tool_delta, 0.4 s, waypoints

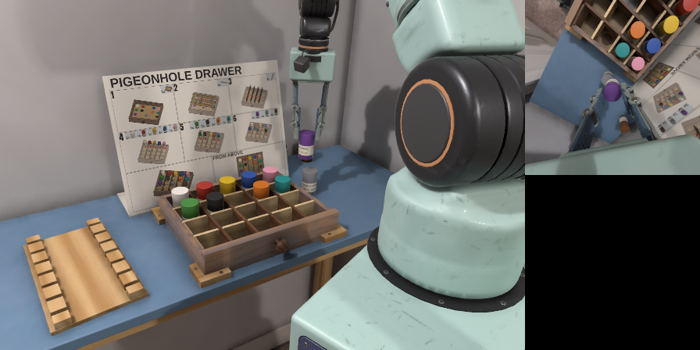R 110 327 902, 0 100 0, -99 0 12, 34. Camera 489, 1 44 90, 100 -2 0

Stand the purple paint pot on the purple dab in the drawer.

R614585500500501500467
